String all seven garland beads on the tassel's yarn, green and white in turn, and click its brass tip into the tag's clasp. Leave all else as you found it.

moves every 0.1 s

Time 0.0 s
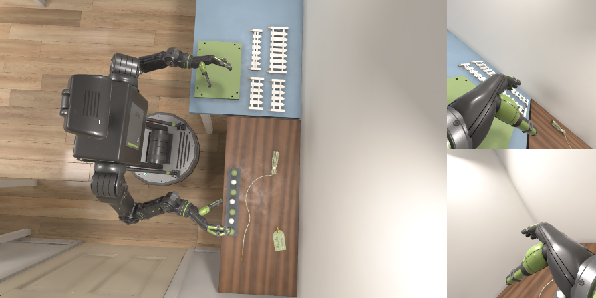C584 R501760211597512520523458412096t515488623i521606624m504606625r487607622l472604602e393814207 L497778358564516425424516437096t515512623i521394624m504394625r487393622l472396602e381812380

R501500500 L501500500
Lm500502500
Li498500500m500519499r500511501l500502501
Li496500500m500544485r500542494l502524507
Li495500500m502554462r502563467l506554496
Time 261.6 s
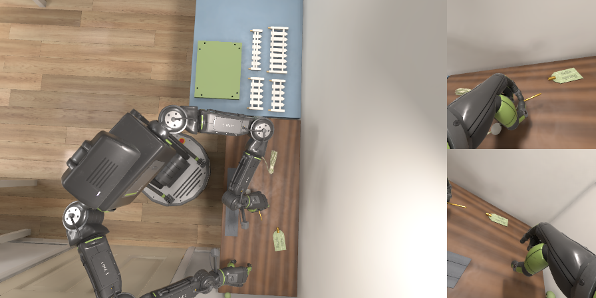C584 R519794156523597504596478485029t515516624i515577626m506543574r490541566l479539559e423708149 L541802210511590459403501475000t518462606i519448608m507455563r490457556l478458551e534742294

R498511489483498502500 L501491512488512495500
R497509488483498502500e503511499 L501492512489513496500
R497508488483498502500e502514498 L501492512489513496500
R496508486483499503500e501514498 L501492512488512495500
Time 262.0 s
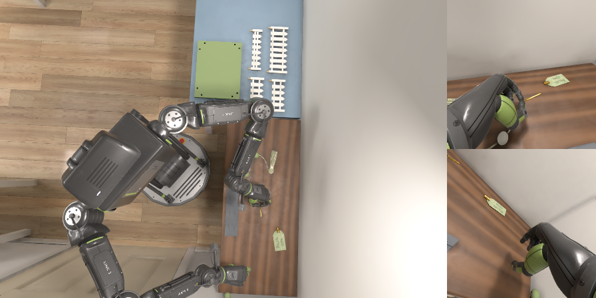C584 R519798150520596479598479494029t515516624i515577626m506543574r490541566l479539559e424712148 L542798215508581442400505493000t518462606i519448608m507455563r490457556l478458551e533740312

R495508486483500503500e502513499 L501492512488512495500t501495497
R494507485483500503500e501512499 L502491512488512495500t501495498
R494507485484500504500e503513500 L502492512488513495500t501495497
R493506484484501504500e500513499 L502492512489513495500t501495498
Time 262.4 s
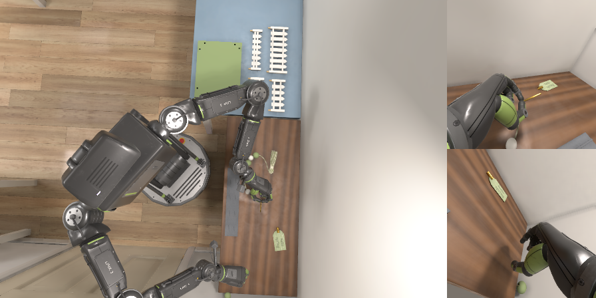C584 R516802142514588456599484499029t515516624i515577626m506543574r490541566l479539559e424718148 L543794219502569427401513510000t518462606i519448608m507455563r490457556l478458551e528739328

R492505484483501504500e500514499 L502492512489512496500
R490506484483502505500e500516499 L502492511488512496500
R489505483484502505500e502514500 L501492510489512495500
R487505483484503505500e501514500 L500496507494508497500e494500509
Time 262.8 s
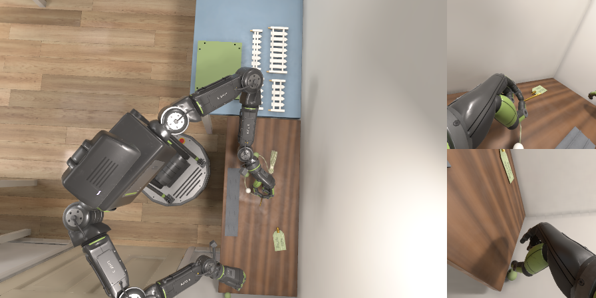C584 R513804134507575435600491500029t515516624i515577626m506543574r490541566l479539559e424724147 L544790224492556417406523525000t518462607i519448608m507455563r490457556l478459551e523738338

R487505483484504505500e501516500 L499498502e497502504
R487505484485504506500e501518501
R487504486487504505500e500515501
R491502492493502503500e499509500
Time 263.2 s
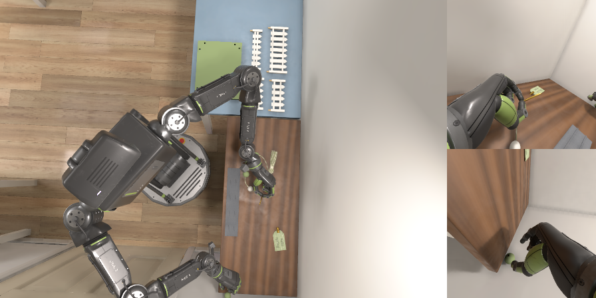C584 R507806126497559419600499496029t515516624i515577626m506543574r490541566l479539559e424731148 L544790224490554417407524527000t518462607i519448608m507455563r490457556l478459551e522739339

hold
hold
hold
hold
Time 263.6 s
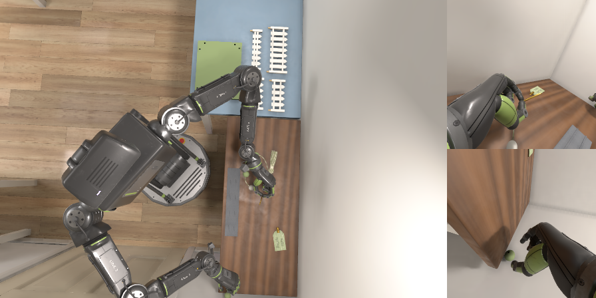C584 R506806126496558418600500495029t515516624i515577626m506543574r490541566l479539559e424732147 L544790224490554417407524527000t518462607i519448608m507455563r490457556l478458551e522739339

hold
hold
R498499499
R498500499
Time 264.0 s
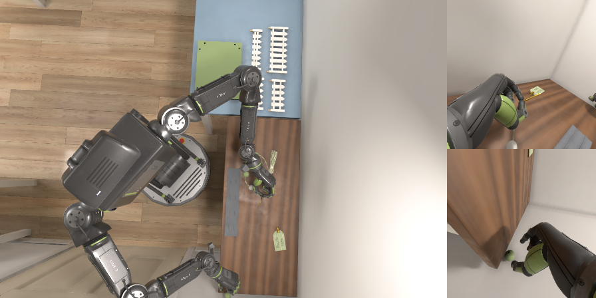C584 R506806125496558418600500495029t515516624i515577626m506543574r490541566l479539559e424732147 L544790224490554417407524527000t518462607i519448608m507455563r490457556l478459551e522739339

L498499499
hold
L499499500
hold
R498501496
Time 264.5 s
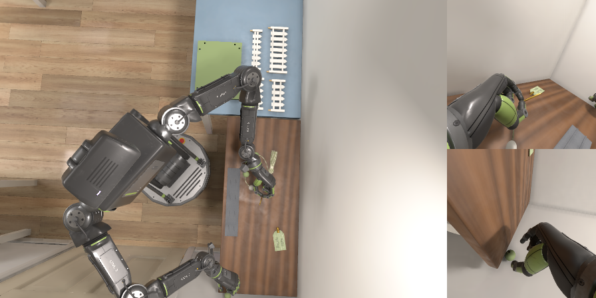C584 R506807125496558418600500495029t515516624i515577626m506543574r490541566l479539559e424732147 L544790224490554417407524527000t518462607i519448608m507455563r490457556l478459551e522739339

R498506489499501500500
R497509485e495515499
R497509486e493516498
R497507486
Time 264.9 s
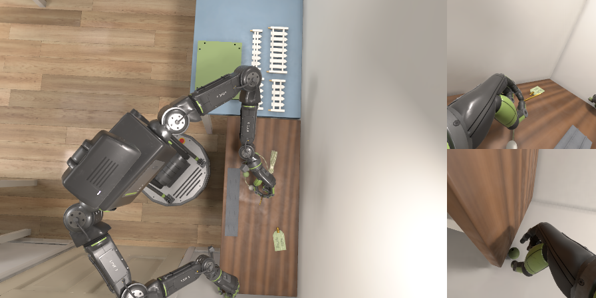C584 R505810120495557418600500494029t515516624i515577626m506543574r490541566l479539559e422736147 L544790224490554417407524527000t518462607i519448608m507455563r490457556l478459551e522739339

R498506489
R498504493
R498502497
R499500499
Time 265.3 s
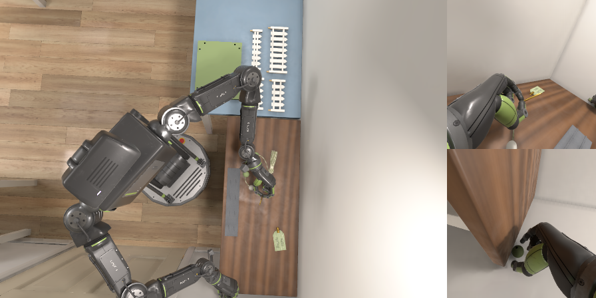C584 R505812116495557418600500494029t515516624i515577626m506543574r490541566l479539559e421738147 L544790224490554417407524527000t518462607i519448608m507455563r490457556l478458551e522739339

hold
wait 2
R499499500t500507500i500495500
hold
R499500500t500506500i500494500
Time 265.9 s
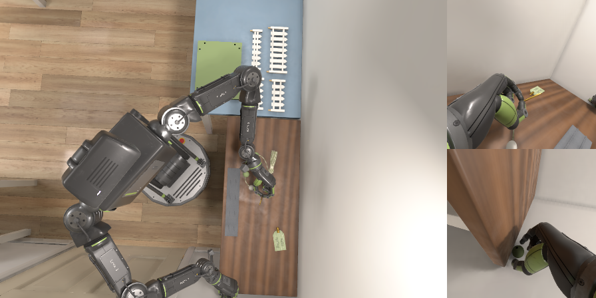C584 R505813116495557418600500494023t515521625i515574626m506543574r490541566l479539559e421738147 L544790224490554417407524527000t518462607i519448608m507455563r490457556l478458551e522739339

Rt500505500i500494500
Rt500504500i500494500
Rt500504500i500494500
Rt500505500i500494500
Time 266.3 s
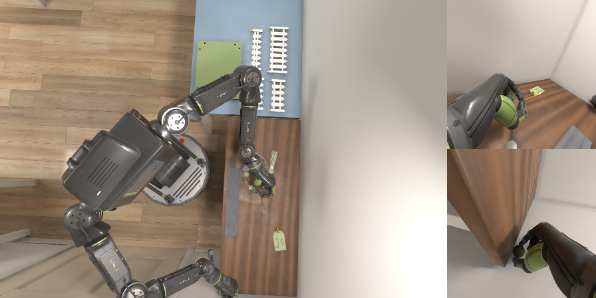C584 R505813116495557418600500494015t515526625i515568626m506543574r490541566l479539559e421739147 L544790224490554417407524527000t518462607i519448608m507455563r490457556l478458551e522739339

Rt500503499i500496499
Rt500507498i501492498m500500497r500500498l500500498
Rr500500497
Rt501509498i501491498m500500497l501500497
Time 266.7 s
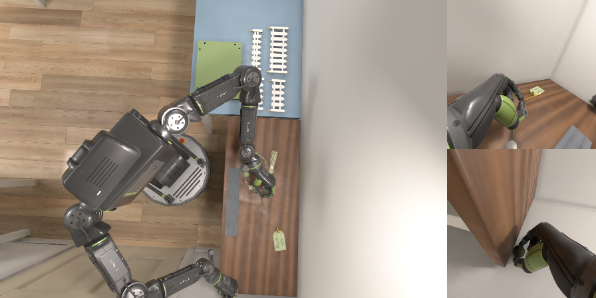C584 R505813116495557418600500494014t515526624i515567626m506543572r491540564l479539558e422739147 L544790224490554417407524527000t518462607i519448608m507455563r490457556l478459551e522739339

Rm500500497r500500497
Rm500500497r500500497l501500498
Ri501492498m500500497l500500498
R499497500m500500497r499500497l500500498
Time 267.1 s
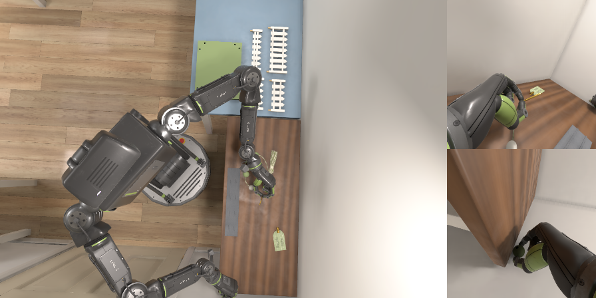C584 R505813116495557418600500494014t515526624i515566626m507543568r491540561l479539555e421739147 L544790224490554417407524527000t518462607i519448608m507455563r490457556l478458551e522739339

R499489504
R499480509m500500497r500501498l500501498
R500475514502499499500
R501475517504498498500
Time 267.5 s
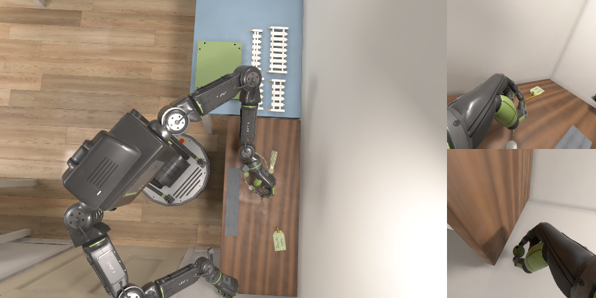C584 R506804121497559419600499496014t515526624i515566626m507544565r490541558l479540553e420734145 L544790224490554417407524527000t518462607i519448608m507455563r490457556l478458551e522739339

R504480521509497496500m500501499r499501499l500501499e495485496
R507486524514496494500
R509490525516495494500
R508493525516494494500
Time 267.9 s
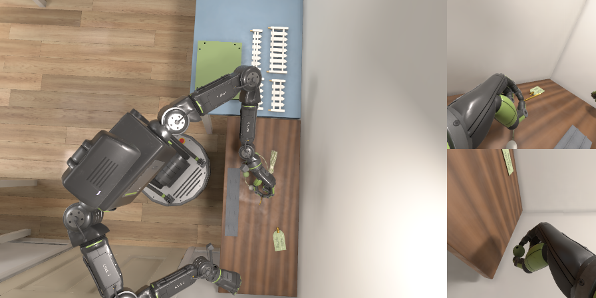C584 R510799132507574433600491501014t515526624i515566626m507544564r490542558l478541552e417730144 L544790224490554417407524527000t518462607i519448608m507455563r490457556l478459551e522739339

R508492525516494493500
R508493526516495493500
R507493526516495494500e495499498
R507493527516495494500e498499499
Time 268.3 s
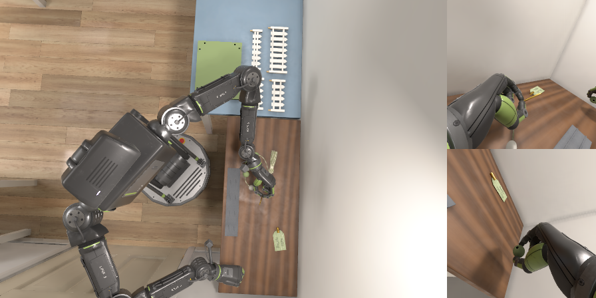C584 R514797145520586454598480506014t515526624i515566626m507544564r490542558l478541552e414729142 L544790224490554417407524527000t518462607i519448608m507455563r490457556l478458551e522739339

R508492528517495494500
R507494528517495495500
R506492527517495495500
R506493528517496495500
